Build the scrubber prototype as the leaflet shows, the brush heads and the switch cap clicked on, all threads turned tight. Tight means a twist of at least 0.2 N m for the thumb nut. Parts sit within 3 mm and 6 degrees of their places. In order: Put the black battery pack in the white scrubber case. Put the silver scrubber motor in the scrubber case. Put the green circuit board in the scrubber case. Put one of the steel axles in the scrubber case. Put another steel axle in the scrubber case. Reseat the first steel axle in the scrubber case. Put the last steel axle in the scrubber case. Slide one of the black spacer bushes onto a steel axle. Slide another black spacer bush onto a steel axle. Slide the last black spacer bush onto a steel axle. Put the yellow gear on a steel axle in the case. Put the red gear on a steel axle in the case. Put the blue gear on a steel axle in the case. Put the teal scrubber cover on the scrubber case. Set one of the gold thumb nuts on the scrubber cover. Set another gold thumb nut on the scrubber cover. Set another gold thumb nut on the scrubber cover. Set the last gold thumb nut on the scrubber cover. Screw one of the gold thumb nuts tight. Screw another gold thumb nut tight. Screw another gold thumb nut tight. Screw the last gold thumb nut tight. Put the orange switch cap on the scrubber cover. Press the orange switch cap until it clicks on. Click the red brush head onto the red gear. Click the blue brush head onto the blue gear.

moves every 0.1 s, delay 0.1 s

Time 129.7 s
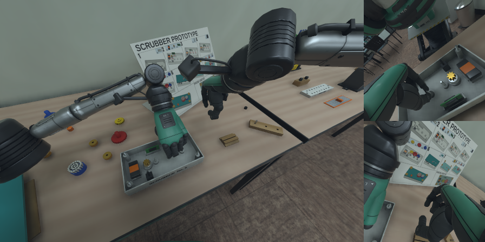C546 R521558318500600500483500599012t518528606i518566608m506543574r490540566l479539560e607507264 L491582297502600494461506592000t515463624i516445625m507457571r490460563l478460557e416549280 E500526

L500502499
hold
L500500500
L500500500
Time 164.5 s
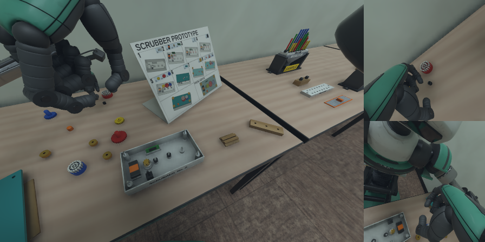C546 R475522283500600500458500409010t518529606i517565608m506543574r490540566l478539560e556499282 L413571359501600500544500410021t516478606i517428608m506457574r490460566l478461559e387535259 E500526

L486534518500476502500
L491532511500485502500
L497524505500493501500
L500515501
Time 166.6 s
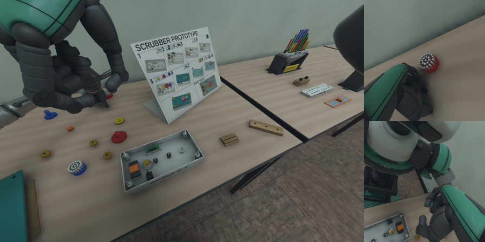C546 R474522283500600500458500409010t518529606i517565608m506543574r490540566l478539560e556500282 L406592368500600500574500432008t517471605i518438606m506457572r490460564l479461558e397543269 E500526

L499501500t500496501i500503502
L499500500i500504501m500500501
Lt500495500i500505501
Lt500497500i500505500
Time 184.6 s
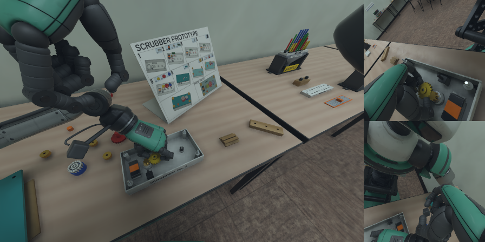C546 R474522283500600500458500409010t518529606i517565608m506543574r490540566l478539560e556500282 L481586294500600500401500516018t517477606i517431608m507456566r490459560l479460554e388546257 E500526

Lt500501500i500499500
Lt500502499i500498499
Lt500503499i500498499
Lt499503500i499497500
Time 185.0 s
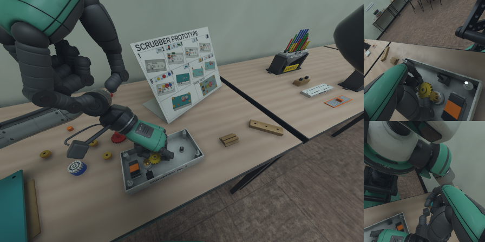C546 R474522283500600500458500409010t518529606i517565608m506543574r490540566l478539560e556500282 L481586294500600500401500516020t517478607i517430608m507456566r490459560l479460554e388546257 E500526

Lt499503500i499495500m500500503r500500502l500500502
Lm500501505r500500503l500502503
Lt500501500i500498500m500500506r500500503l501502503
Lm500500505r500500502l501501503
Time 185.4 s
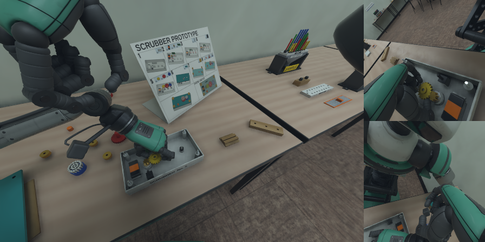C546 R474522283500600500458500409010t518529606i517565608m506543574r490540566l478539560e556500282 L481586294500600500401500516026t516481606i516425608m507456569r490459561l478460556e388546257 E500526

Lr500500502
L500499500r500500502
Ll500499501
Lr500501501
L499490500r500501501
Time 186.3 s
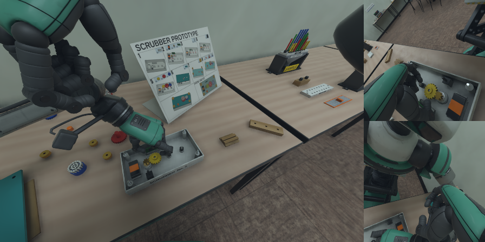C546 R474522283500600500458500409010t518529606i517565608m506543574r490540566l478539560e556500282 L479578296500600500401500517026t516482606i516424608m506456574r490460566l479461559e387543257 E500526

L446490532500507500500
L445498533500507500500
L449500531500506501500
L458500525500505501500
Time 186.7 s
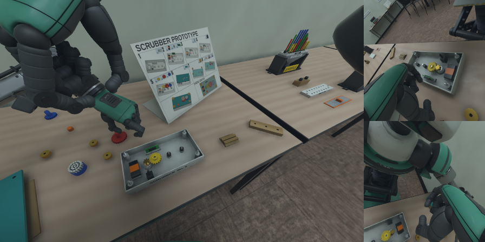C546 R474522283500600500458500409010t518529606i517565608m506543574r490540566l478539560e556500282 L458572308501600500403501526026t516482606i516424608m506456574r490460566l479461559e385541255 E500526

L470500517500504501500e502496504
L482501510500503501500
L490500506
L496500503
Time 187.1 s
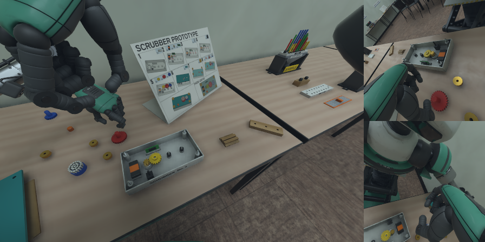C546 R474522283500600500458500409010t518529606i517565608m506543574r490540566l478539560e556500282 L444572316500600500405500532026t516482606i516424608m506456574r490460566l479461559e385540256 E500526

L498500502
hold
hold
hold
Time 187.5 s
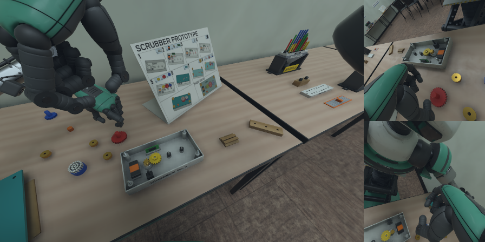C546 R474522283500600500458500409010t518529606i517565608m506543574r490540566l478539560e556500282 L443572317500600500405500532026t516482606i516424608m506456574r490460566l479461559e385540256 E500526

Lt500500501i499499502
Lt501504508i499493510
Lt503514516i498482516
Lt500524515i499477513
Lt499524508i501483505
Lt498516501i501490499
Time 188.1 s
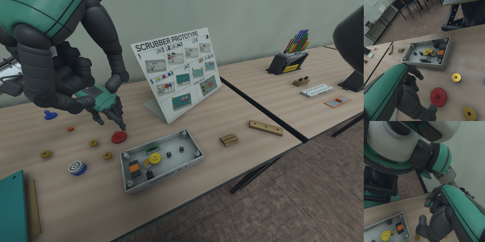C546 R474522283500600500458500409010t518529606i517565608m506543574r490540566l478539560e556500282 L443572317500600500405500532051t518496622i514404625m506456574r490460566l479461559e385540256 E500526

Lt498507499
hold
hold
L500502499t499494501i500506501
L500505499t500489501i500512501
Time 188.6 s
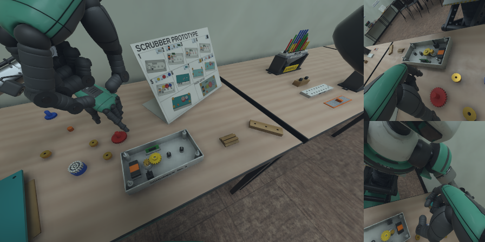C546 R474522283500600500458500409010t518529606i517565608m506543574r490540566l478539560e556500282 L443572317500600500405500532071t515512623i515396624m506456574r490460566l479461559e385540256 E500526

L500507500t500488501i500511500
L500507500t500488500i500507499
L500506500t500488500i500508499
L500505500t500488500i500511500
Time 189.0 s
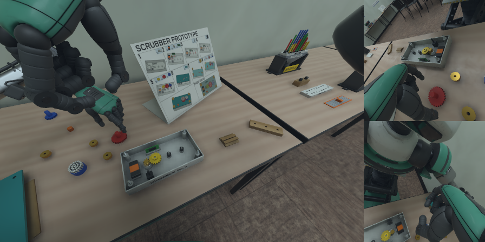C546 R474522283500600500458500409010t518529606i517565608m506543574r490540566l478539560e556500282 L443575317500600500405500532050t515498625i515410625m506456574r490460566l479461559e385541256 E500526

L500504500t500497500i500503500
L500503499t500494500i500506500m500500497r500500498l500500498
L500503499t500497500i500503500m500500501r500500501l500500501
L500502500m500500501r500500501l500500501
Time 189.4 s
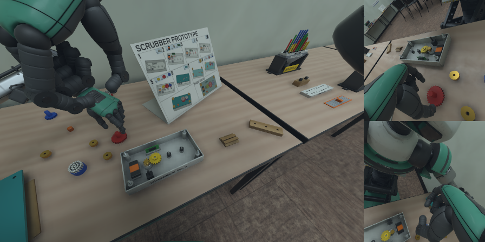C546 R474522283500600500458500409010t518529606i517565608m506543574r490540566l478539560e556500282 L443577317500600500405500532036t515489625i515418625m507456573r490460565l479461559e385541255 E500526

L501502500t500499500i500503500r500500501
Lt500495499i500506499m500500497r500500498l500500498
L500501499t500499500i500499500m499500500r499500500l501500500
Li500497500m500500501r500500501
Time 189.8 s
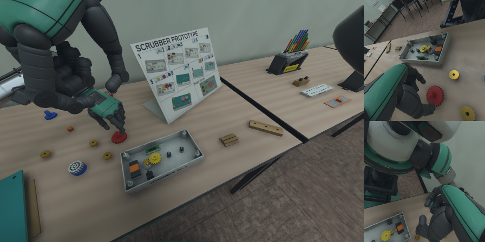C546 R474522283500600500458500409010t518529606i517565608m506543574r490540566l478539560e556500282 L443578317500600500405500532029t515485624i515424625m507456573r490460565l478461559e385541255 E500526

L500501500m500500502r500500501l500500501
Lt500501500
hold
hold
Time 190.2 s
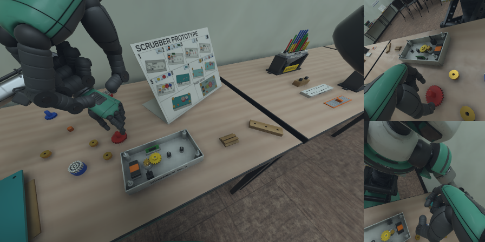C546 R474522283500600500458500409010t518529606i517565608m506543574r490540566l478539560e556500282 L443578317500600500405500532031t515485624i515421625m506456574r490460566l479461560e385542255 E500526

hold
L500505500t500495500i500505500
L499510500
L499512500t500495500i500505500
L500510501t500496500i500504500
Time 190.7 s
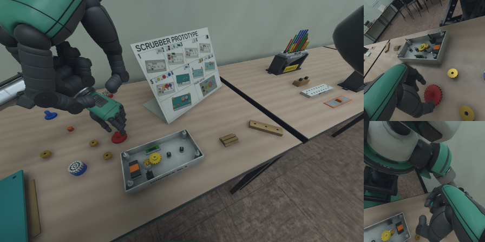C546 R474522283500600500458500409010t518529606i517565608m506543574r490540566l478539560e556500282 L443581317500600500405500532025t515481624i515425625m506456574r490460566l478461560e385542255 E500526

L500506500t500496500i500504500
L500503499t500496500i500504500
Lt500496500i500504500
Lt500496500i500504500
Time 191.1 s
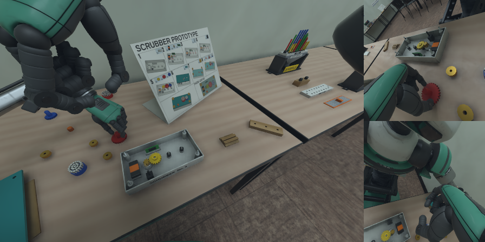C546 R474522283500600500458500409010t518529606i517565608m506543574r490540566l478539560e556500282 L443584318500600500405500532018t515477624i515430625m506456574r490460566l478461560e385543255 E500526

Lt500496500i500504500
Lt500496500i500504500
Lt500495500i500504500
Lt500495500i500504500
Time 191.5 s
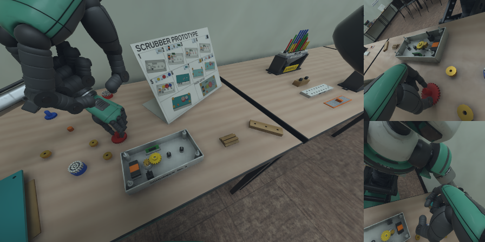C546 R474522283500600500458500409010t518529606i517565608m506543574r490540566l478539560e556500282 L443584318500600500405500532011t515472625i515434625m506456574r490460566l478461560e385543255 E500526

Lt500496500i500505500
Lt499495500i500505500
Lt499495500i500505500
R500498498 L501497500t500498499i500502499
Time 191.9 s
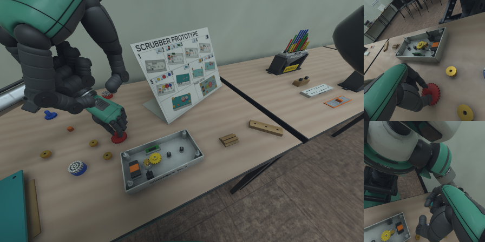C546 R474522283500600500458500409010t518529606i517565608m506543574r490540566l478539560e556500282 L443584318500600500405500532004t515467625i515439626m506456574r490460566l478461560e385543255 E500526

R500493491 L503484499t501495498i501506498m500500498r500500499l501500499
R500487481 L508470497t502492497i502509497m500500497r500500497l501500497
R501482473 L523463491m500500497e502489506
R501480470 L539467484t501491498m500500497r500500497l501500497e504491509
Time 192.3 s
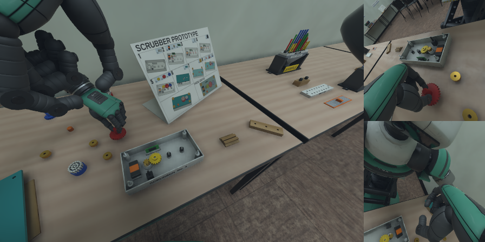C546 R474519278500600500458500409010t518529606i517565608m506543574r490540566l478539560e557499282 L445575317500600500405500532003t515466624i516440625m506456572r490460564l479461558e386542255 E500526

R501483475 L552479479m500500497r500500497e507496511
R500487481 L558492477500499500500m500500497r500500497l500500498
R500493490 L560499476m500500497r500500497l500500498
L559501476499499499500
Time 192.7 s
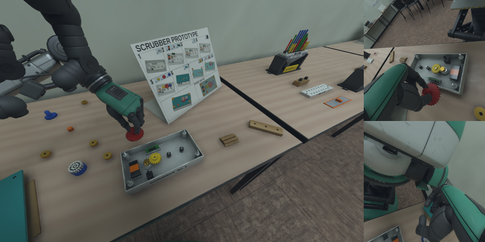C546 R474512268500600500458500409010t518529606i517565608m506543574r490540566l478539560e558495280 L467568308499600500405499531003t515466625i516440625m506456568r490460561l479461555e389540261 E500526

L555502478499499499500m500500497r500499497l500499498e518504519
L547505481e517502517
L531510487m500500497l500499498
L515514494
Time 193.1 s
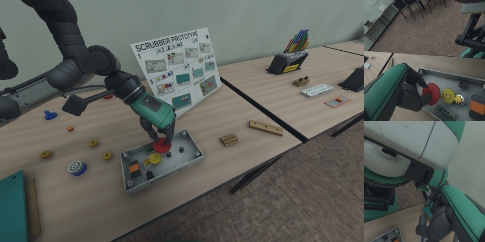C546 R474512268500600500458500409010t518529606i517565608m506543574r490540566l478539560e558495280 L489570299500600500405500531003t515466625i516440625m506456565r490459558l479460553e396541269 E500526

L504512498m500499498r500499499l500499499
L500508499
L500504500501499500500
Lt502492497r499499499
